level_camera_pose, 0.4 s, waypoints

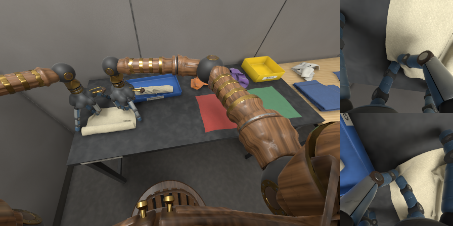R -249 625 496, 0 100 0, -74 0 -67, 0, tips 0 -7 180, 116 0 177, 0 11 179, -126 0 173. L -449 636 464, 0 100 0, 92 0 -40, 0, tips 0 17 178, 128 0 171, 0 -1 178, -128 0 171. Base. Head -10 54. Camera 654, 0 81 58, 100 0 0
R438656374500600500426500433000t500500500i500500500m500500500r500500500 L388659366500600500592500460000t500500500i500500500m500500500r500500500 B500500500 E500500

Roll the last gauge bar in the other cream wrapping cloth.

Rt500518489i501500499m500478485r497500498 L388660366500600500592500460000t500487493i492500505m500518488r502500501
